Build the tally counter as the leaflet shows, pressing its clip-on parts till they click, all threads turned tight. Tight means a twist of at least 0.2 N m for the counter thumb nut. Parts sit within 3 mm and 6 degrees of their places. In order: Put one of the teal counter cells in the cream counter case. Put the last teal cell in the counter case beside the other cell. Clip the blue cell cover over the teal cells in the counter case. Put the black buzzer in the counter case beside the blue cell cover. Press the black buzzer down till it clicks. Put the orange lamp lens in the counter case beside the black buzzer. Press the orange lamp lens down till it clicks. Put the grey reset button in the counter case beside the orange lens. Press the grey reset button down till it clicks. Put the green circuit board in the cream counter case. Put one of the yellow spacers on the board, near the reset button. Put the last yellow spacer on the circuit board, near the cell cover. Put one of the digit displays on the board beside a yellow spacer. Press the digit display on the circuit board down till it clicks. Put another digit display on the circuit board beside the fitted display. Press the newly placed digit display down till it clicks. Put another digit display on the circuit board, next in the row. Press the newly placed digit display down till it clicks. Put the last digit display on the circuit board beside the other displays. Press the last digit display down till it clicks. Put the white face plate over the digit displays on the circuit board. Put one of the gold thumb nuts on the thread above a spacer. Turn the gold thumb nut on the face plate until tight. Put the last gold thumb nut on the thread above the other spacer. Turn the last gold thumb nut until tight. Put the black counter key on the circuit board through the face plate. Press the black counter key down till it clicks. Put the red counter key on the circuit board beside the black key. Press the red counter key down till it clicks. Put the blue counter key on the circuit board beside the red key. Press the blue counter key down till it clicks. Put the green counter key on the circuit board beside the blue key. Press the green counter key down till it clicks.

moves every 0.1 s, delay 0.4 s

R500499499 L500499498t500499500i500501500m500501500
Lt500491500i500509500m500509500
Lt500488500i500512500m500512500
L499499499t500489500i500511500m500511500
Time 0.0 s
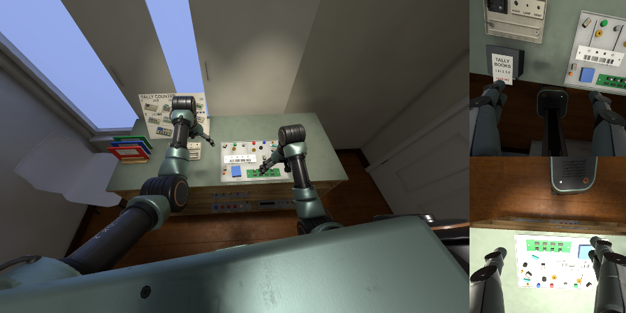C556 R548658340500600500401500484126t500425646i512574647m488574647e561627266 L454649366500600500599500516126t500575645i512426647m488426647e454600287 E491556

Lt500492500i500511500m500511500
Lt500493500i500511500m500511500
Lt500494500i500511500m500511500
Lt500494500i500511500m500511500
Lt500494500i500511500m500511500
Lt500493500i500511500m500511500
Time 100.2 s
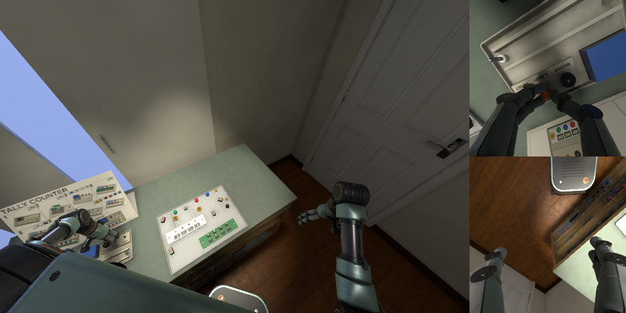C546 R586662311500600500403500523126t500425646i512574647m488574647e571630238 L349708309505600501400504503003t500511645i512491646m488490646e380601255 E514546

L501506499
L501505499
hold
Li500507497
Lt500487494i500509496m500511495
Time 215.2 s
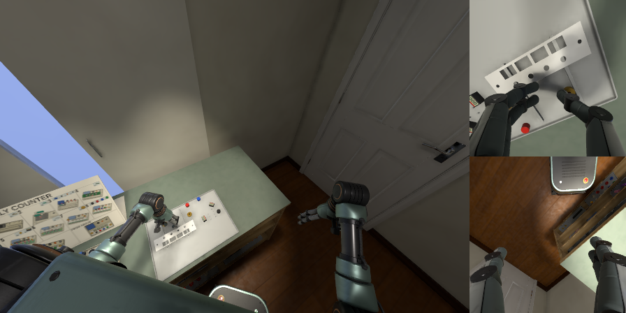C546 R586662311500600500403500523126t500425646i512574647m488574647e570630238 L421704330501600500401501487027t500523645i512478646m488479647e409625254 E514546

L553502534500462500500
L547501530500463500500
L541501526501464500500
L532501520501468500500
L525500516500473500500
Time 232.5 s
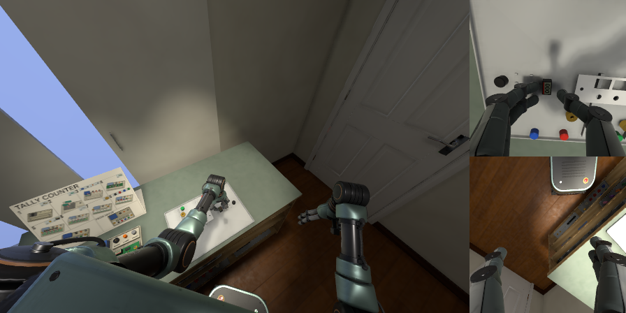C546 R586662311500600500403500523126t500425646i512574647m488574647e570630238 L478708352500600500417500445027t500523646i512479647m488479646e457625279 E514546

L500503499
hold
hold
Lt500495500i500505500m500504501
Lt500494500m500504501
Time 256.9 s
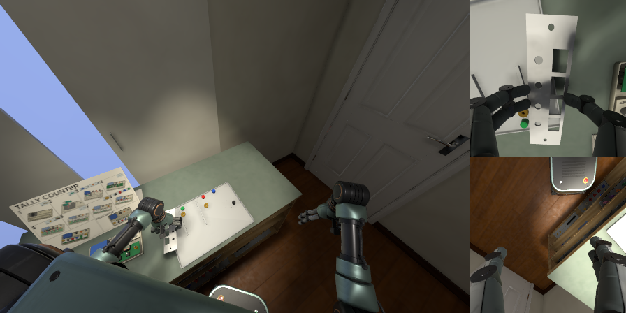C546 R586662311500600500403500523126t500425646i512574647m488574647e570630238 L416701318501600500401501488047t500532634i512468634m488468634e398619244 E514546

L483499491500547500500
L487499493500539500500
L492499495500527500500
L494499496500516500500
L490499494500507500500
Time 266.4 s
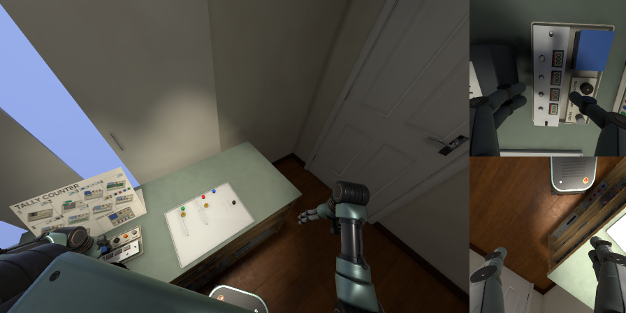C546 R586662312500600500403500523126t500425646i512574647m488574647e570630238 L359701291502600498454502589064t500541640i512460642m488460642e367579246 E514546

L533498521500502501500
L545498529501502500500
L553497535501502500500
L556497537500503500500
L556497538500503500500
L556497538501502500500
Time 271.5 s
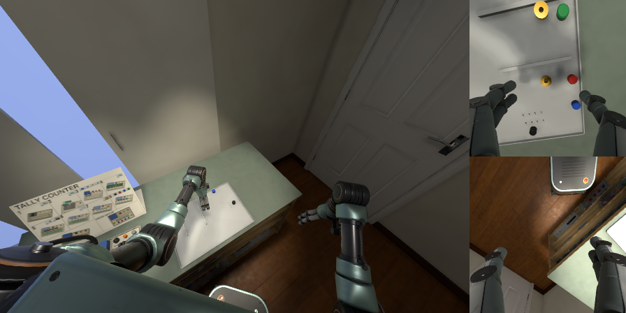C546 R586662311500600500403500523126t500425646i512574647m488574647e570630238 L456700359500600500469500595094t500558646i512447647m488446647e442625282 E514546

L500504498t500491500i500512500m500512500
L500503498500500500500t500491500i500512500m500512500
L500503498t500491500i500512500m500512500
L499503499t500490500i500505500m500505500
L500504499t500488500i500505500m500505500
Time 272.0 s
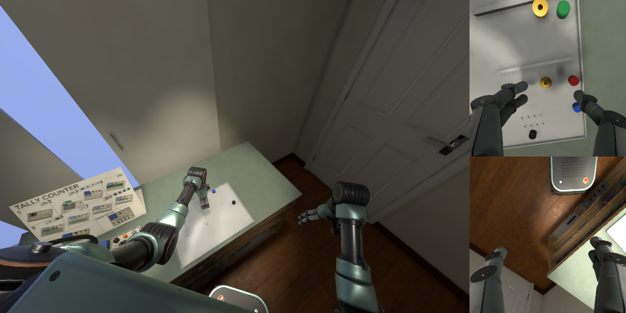C546 R586662311500600500403500523126t500425646i512574647m488574647e570630238 L456702359499600500470500595066t500548646i512464647m488464647e443624283 E514546

L500504499t500488500
L500503499t500498499m500503499
L500503499t500490498i500509498m500509498
L500503499t500497500i500502500m500502500
L500503499t500488498i500507498m500507499
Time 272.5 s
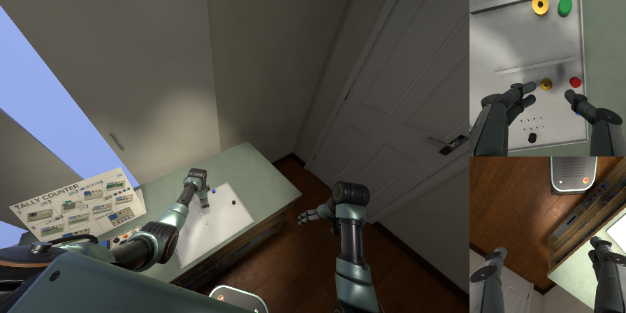C546 R586662311500600500403500523126t500425646i512574647m488574647e570630238 L456705359500600500469500595039t500532646i512475647m488475647e443624283 E514546

L500503499t500499501i500496501m500496501
L500503499
L500502499
L500502499
hold
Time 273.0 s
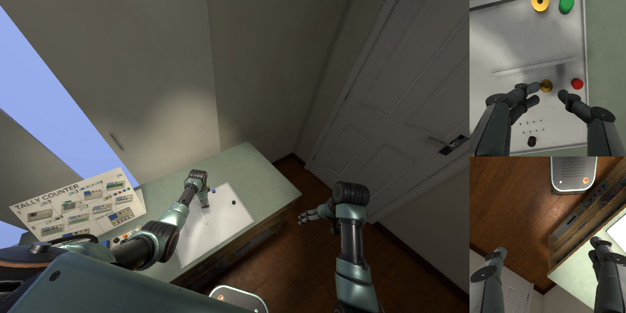C546 R586662311500600500403500523126t500425646i512574647m488574647e570630238 L456707359500600500469500595024t500522644i512481646m488481646e444624284 E514546

L500500499
L500500499
hold
hold
hold
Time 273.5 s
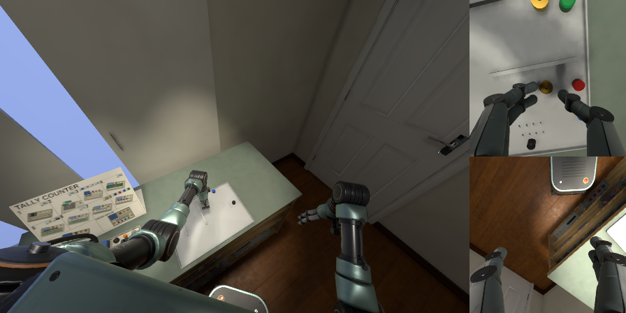C546 R586662311500600500403500523126t500425646i512574647m488574647e570630238 L456708359500600500469500595031t500525646i512477647m488476647e444624285 E514546

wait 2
L499503498
L499507498
L499510499
L500511500
L500510499
L500507499t500495500i500505500m500504500
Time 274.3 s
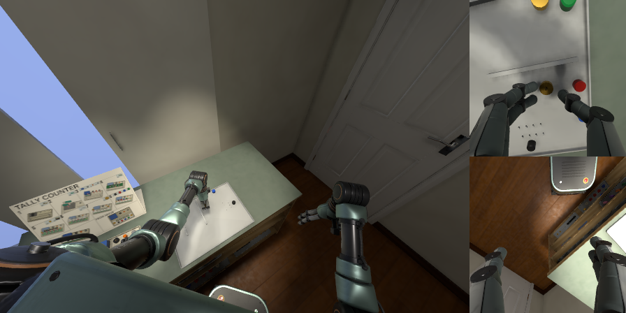C546 R586662311500600500403500523126t500425646i512574647m488574647e570630238 L456710359500600500469500595031t500525646i512477647m488476647e444623285 E514546

L500504499m500505500
Lt500494500i500506500m500505500
Lt500495500i500506500m500505500
Lt500495500i500506500m500505500
Lt500499500i500506500m500505500
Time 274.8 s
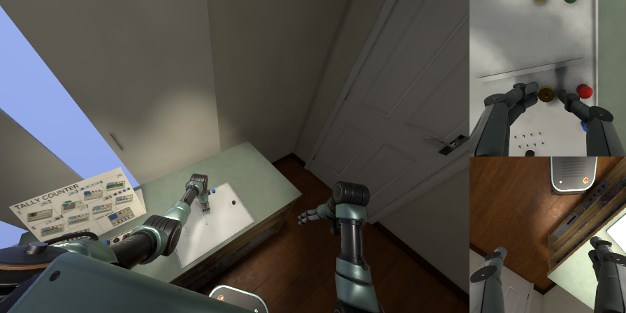C546 R586662311500600500403500523126t500425646i512574647m488574647e570630238 L456715359500600500469500595025t500521646i512480647m488479647e445622288 E514546

Lt500496498i500503499m500502499
Lt500491496i500505497m500505497
Lt500485494i500508496m500508496
L500495499i500509496m500509496
L500490499
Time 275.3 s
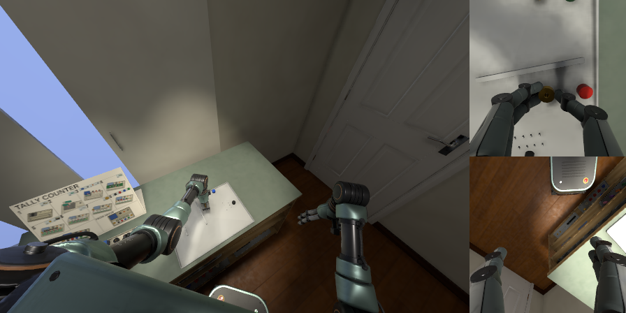C546 R586662311500600500403500523126t500425646i512574647m488574647e570630238 L456715359500600500469500595017t500519646i512485647m488483647e445622288 E514546

L500484499t500488495m500510497
L499479498
L500474498
L500473499
L500479499
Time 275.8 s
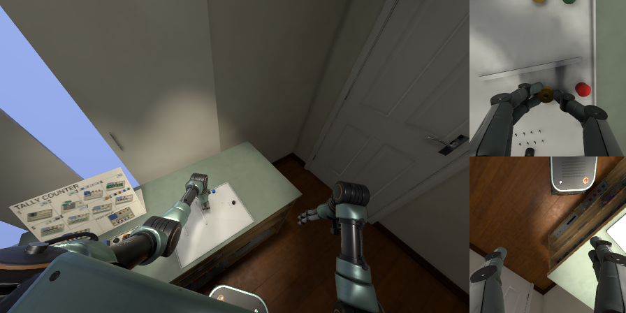C546 R586662311500600500403500523126t500425646i512574647m488574647e570630238 L456712359500600500469500595015t500516645i512485646m488483646e445623286 E514546

L500488499
L500495499
hold
hold
hold
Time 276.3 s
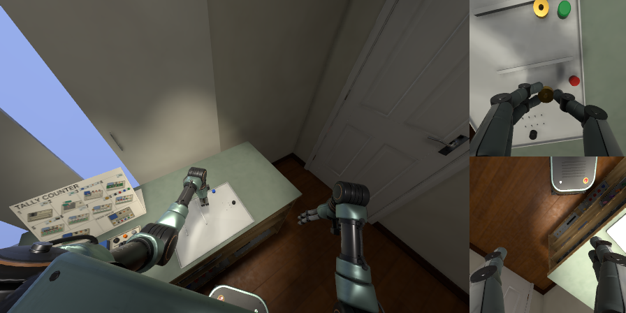C546 R586662311500600500403500523126t500425646i512574647m488574647e570630238 L456701359500600500469500595015t500516645i512485646m488483646e443625282 E514546

hold
L493499495501491500500
L485499490501480500500
L473499481500464499500
L464499475500452499500
L455500470500443500500
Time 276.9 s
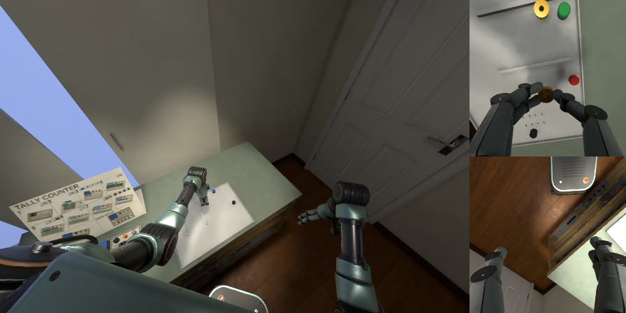C546 R586662311500600500403500523126t500425646i512574647m488574647e570630238 L455701359500600500466500594015t500516645i512485646m488483646e442625281 E514546

L454500470500442500500
L454500469500443499500
L455500469500443499500
L455500470499443500500
L455500470499442500500
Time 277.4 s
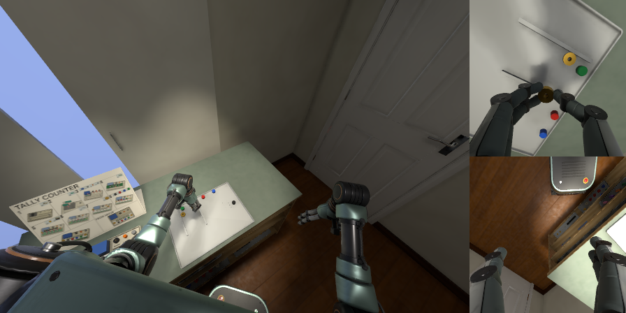C546 R586662311500600500403500523126t500425646i512574647m488574647e570630238 L437701347500600501407500538015t500516645i512485646m488483646e426628269 E514546

L454500469500442500500
L455500469500442500500
L455500469500442499500
L455500470500443499500
L455500469500443500500
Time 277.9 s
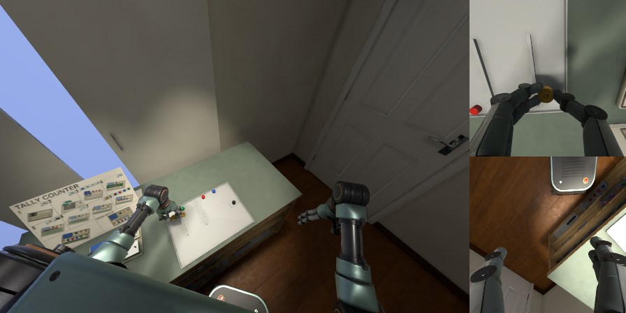C546 R586662311500600500403500523126t500425646i512574647m488574647e570630238 L414702331500600500419500441015t500516645i512485646m488483646e402621255 E514546

L454499469500442500500
L455499469500443500500
L455499469500443500500
L455500469500442500500
L455500469500442500500
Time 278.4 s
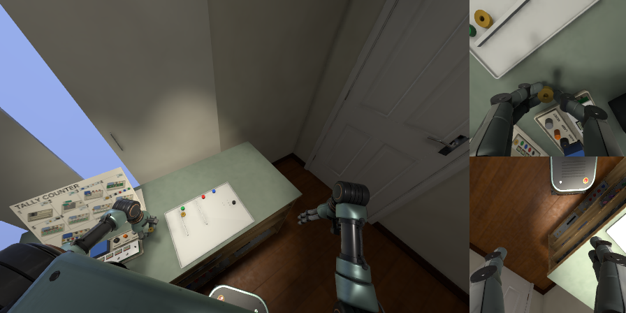C546 R586662312500600500403500523126t500425646i512574647m488574647e570630238 L390702316501600501508501400015t500516645i512485646m488483646e382604246 E514546

L455500469500442500500
L454499469500441500500
L455499469500443500500
L456499470500444500500
L461499473500443500500
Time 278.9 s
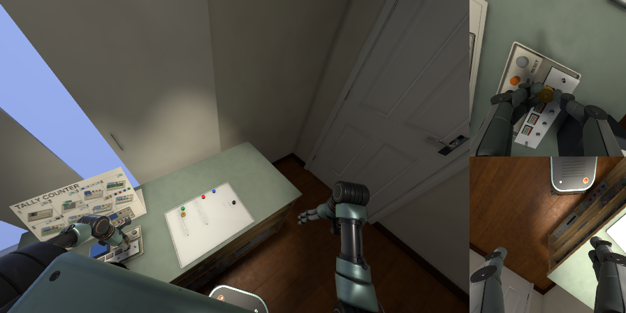C546 R586662312500600500403500523126t500425646i512574647m488574647e570630238 L367703300500600501590500455015t500516645i512485646m488483646e371587244 E514546

L465499476500443500500
L473500480500450500500
L479500484500460500500
L487499489500473500500
L493498494500485500500
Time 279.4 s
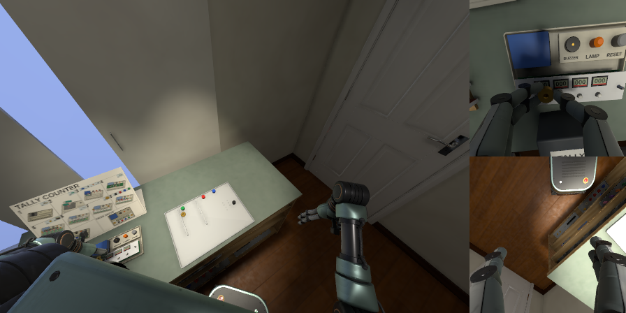C546 R586662312500600500403500523126t500425646i512574647m488574647e571630238 L345703286500600501585500553015t500516645i512485646m488483646e368580244 E514546

L497498497500493500500
hold
hold
hold
hold
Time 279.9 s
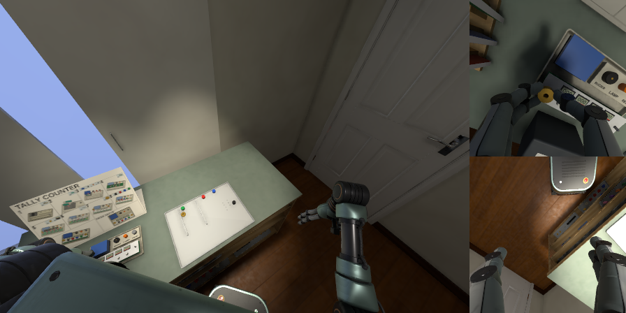C546 R586662312500600500403500523126t500425646i512574647m488574647e571630239 L338703281500600501553499584015t500516645i512485646m488483646e369581243 E514546

L501499499
hold
L502500498
L503500498499500500500
L503501498
L501501498
L500503498
L500504499
L501504499
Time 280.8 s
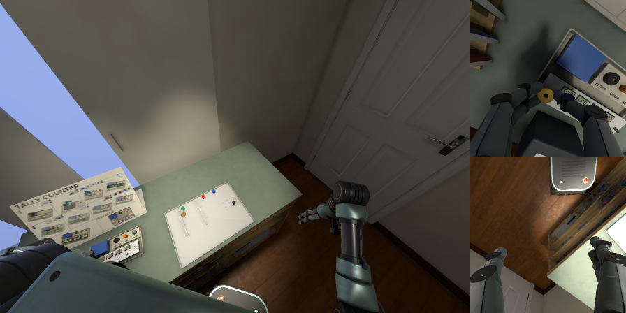C546 R586662312500600500403500523126t500425646i512574647m488574647e571630238 L339703281500600500554500584015t500516645i512485646m488483646e369582243 E514546

L501503499
L501502499
L500501499500504501500
L501499498500523501500
L501498498500544500500
